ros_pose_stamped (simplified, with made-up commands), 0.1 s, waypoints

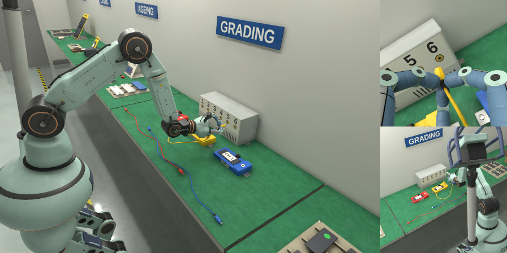R 631 -134 118, 96 -13 -25, -28 -51 -82, 8, tips 0 -14 129, 10 4 132, -10 5 131. Base. Camera -28 -858 686, 48 72 -50, 84 -55 2
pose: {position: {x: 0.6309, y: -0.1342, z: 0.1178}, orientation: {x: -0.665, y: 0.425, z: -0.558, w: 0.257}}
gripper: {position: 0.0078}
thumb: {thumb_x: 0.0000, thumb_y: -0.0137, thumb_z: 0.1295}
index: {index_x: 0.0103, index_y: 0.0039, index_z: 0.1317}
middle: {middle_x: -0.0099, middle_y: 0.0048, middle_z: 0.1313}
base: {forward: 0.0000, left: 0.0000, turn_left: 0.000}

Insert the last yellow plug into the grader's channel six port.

pose: {position: {x: 0.6605, y: -0.1346, z: 0.0961}, orientation: {x: -0.651, y: 0.413, z: -0.575, w: 0.274}}
gripper: {position: 0.0000}
thumb: {thumb_x: 0.0000, thumb_y: -0.0077, thumb_z: 0.1255}
index: {index_x: 0.0059, index_y: -0.0006, index_z: 0.1281}
middle: {middle_x: -0.0059, middle_y: -0.0002, middle_z: 0.1273}
base: {forward: -0.0006, left: 0.0003, turn_left: 0.000}
